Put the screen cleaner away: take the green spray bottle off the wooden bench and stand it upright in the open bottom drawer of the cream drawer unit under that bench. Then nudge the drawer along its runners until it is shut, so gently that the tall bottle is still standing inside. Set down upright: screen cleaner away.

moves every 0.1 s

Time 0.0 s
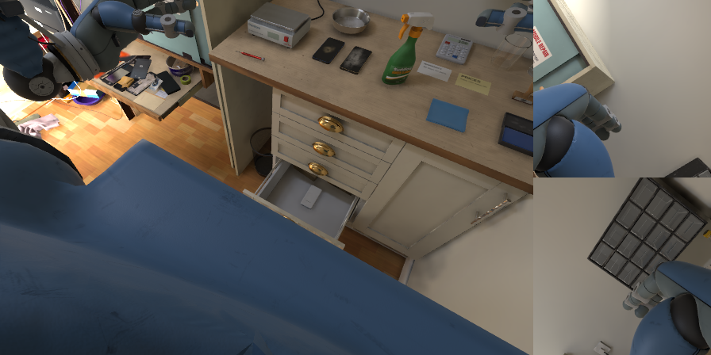C558 R611564383433504575575499567154t526483696i537667699m507668700r478668694e618473264 L457573400599497516516502401154t526517696i537333699m507332700r478331694e397478353 E532558

R500498498 L500498498
E490495
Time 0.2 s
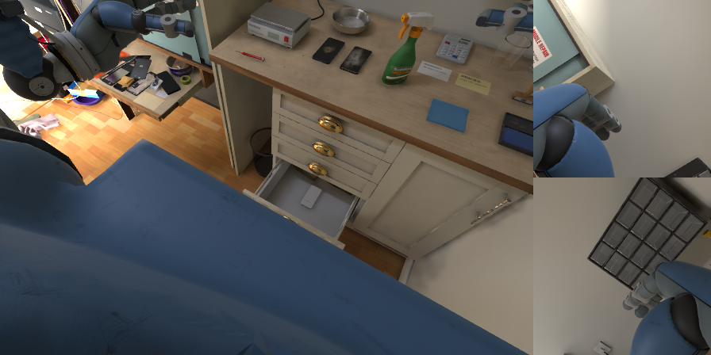C558 R611564383433504574575499567154t526483696i537667699m507668700r478668694e618473264 L457573400599497516516502401154t526517696i537333699m507332700r478331694e397478353 E532558

E465483
E435469
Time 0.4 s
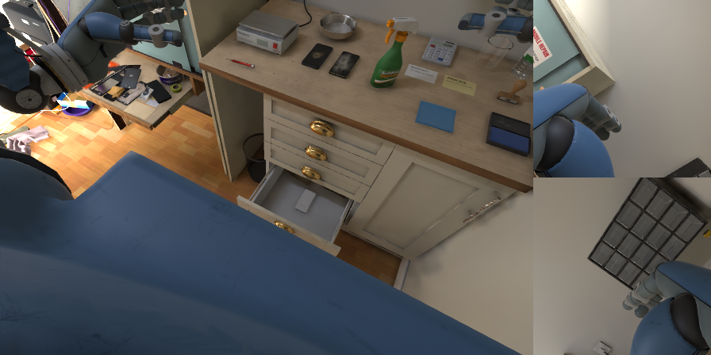C557 R605564387431504572572499569154t526483696i537667699m507668700r478668694e617473268 L451574398598497520520502402154t526517696i537333699m507332700r478331694e392479349 E530556

E415459
E416459
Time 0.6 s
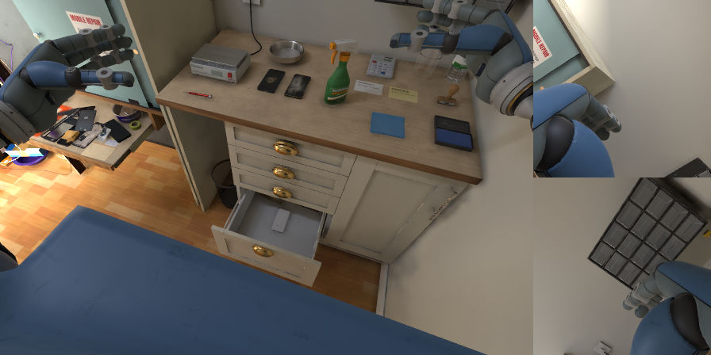C551 R570566404417504555555499583154t526483696i537667699m507668700r478668694e606475291 L416576382591497540540502409154t526517696i537333699m507332700r478331694e370481322 E517551

E439470
hold
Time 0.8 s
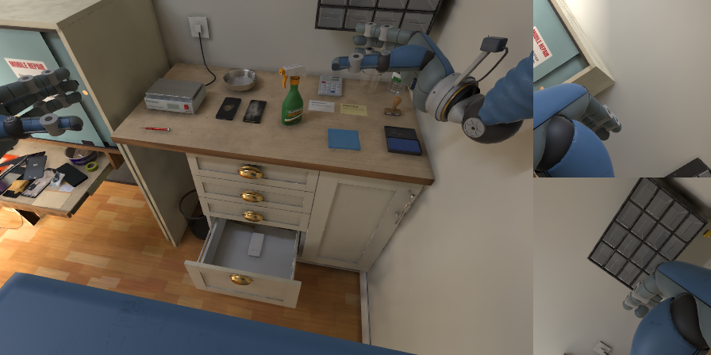C547 R546567411410504544544499590154t526483696i537667699m507668700r478668694e597476304 L397577369585497552552502415154t526517696i537333699m507332700r478331694e359482303 E510547

hold
hold
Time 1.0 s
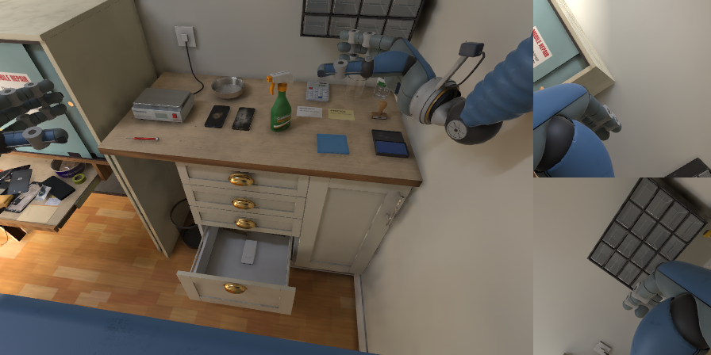C546 R541568412409504541541499591154t526483696i537667699m507668700r478668694e595477306 L393577366584497555555502416154t526517696i537333699m507332700r478331694e357482299 E508546

hold
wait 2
L508499505499500501500t500498501i500502501m500502500r500503500
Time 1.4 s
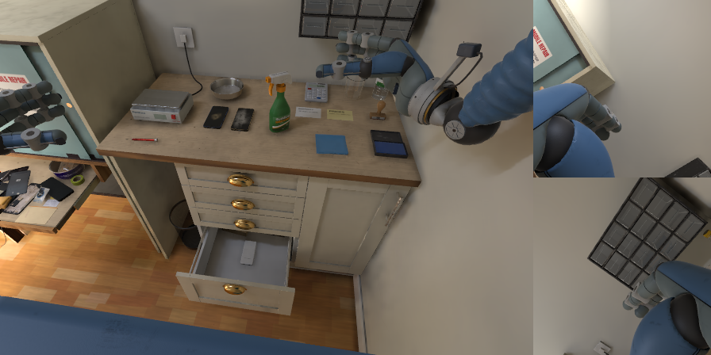C546 R541568413409504541541499591154t526483696i537667699m507668700r478668694e595477307 L393577366584497555555502416154t526517696i537333699m507332700r478331694e357482299 E508546

L516500512499500503500t500490502i500510501m500511500r500511500
L528502523497501505500t500489501i500511501m500512500r500512500
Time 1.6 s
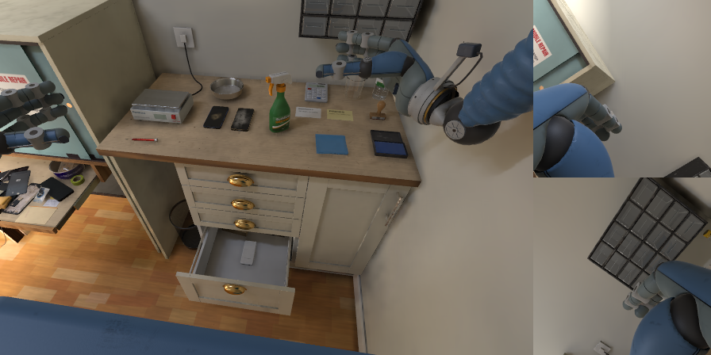C546 R541568413409504541541499591154t526483696i537667699m507668700r478668694e595477307 L394577367584498555555502416150t527513697i537338700m507336700r478336694e358482299 E508546

L537504532496501507500t500486501i500512500m500512500r500512500
L546506539495501508500t500489500i500511500m500512500r500512500
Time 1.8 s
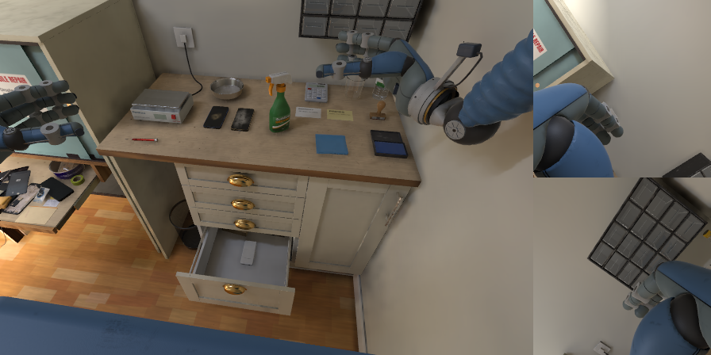C546 R541568413409504541541499591154t526483696i537667699m507668700r478668694e595477307 L399578372584501554554502416133t527504698i537346700m507345699r478345694e361481301 E508546

L551507543494501509500t500489500i500511500m500512500r500512500
L554507545494500510500t500489500i500511500m500512500r500512500
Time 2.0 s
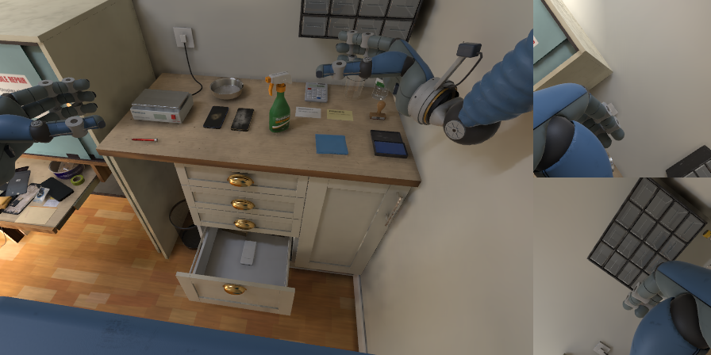C546 R541568413409504541541499591154t526483696i537667699m507668700r478668694e595477307 L407580379585506553553502415117t527497698i537354700m507353699r478353694e365479305 E508546

L555507546493500511500t500489500i500511500m500512500r500512500
L555507546493500511500t500490500i500511500m500512500r500512500e555484528
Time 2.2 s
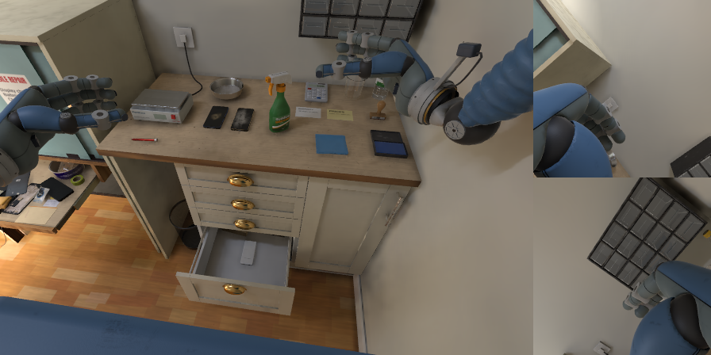C546 R541568412409504541541499591154t526483696i537667699m507668700r478668694e595477306 L415582386584512552552502415103t527490698i537361700m507361700r478361694e371477308 E508546

L555506547493500511500t500491500i500511500m500512500r500512500e560485527
L555507547493500511500t500491500i500505500m500505500r500505500e563486527
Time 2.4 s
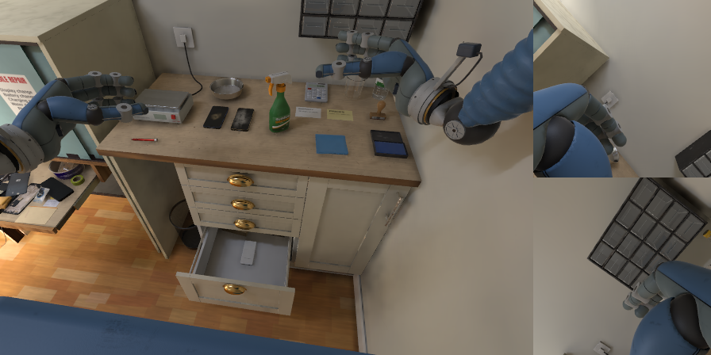C546 R540568412409504541541499591154t526483696i537667699m507668700r478668694e595477306 L423584394584518551552502414089t527484698i537369700m507369700r478369694e379475312 E508546

L556506548494500512500t500492500i500505500m500505500r500505500e564488524
L556507547494500512500t500498500i500504500e566490522
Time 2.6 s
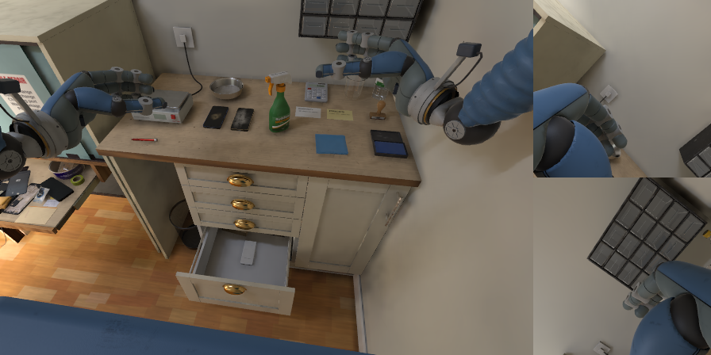C546 R540568412409504541541499591154t526483696i537667699m507668700r478668694e595477306 L432586402583524550551502414081t527478698i537371700m507371700r478371694e388473316 E508546

L556507547494500511500t500498500m500503500r500502500e568492520
L556507547493500511500t500495500i500504500m500502500e569494518
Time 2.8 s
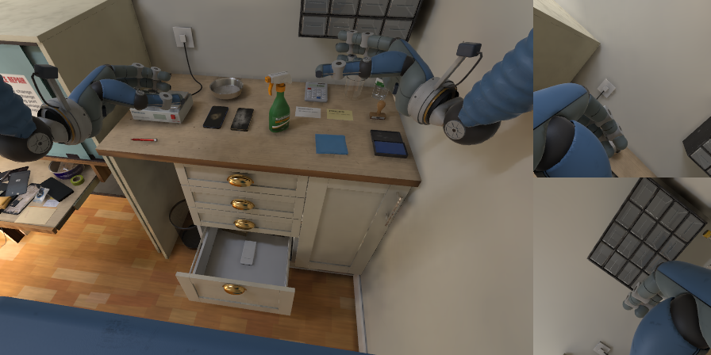C546 R540568412409504541541499591154t526483696i537667699m507668700r478668694e594476306 L438587407582529549550502414078t527478698i537374700m507374700r478373694e398471319 E508546

L556506548494500511500t500498500i500501500m500501500e570496517
L556506548494500511500e570499515
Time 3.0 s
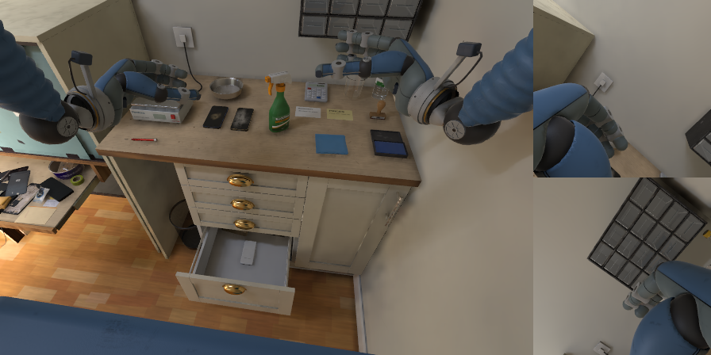C546 R540568412409504541541499591154t526483696i537667699m507668700r478668694e594476306 L446589415581535547550501413074t527475698i537376700m507375700r478373694e407470321 E508546

L556506548494500511500i500499500
L556506548494499511500
